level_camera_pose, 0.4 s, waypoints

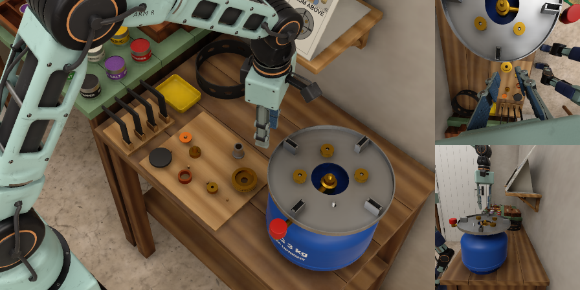R 77 945 688, 1 100 0, -39 0 -92, 38. Camera 1214, -2 82 57, 100 2 0
R519736422501600500461500408038

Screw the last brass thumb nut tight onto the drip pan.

R508749424500600500529500404038
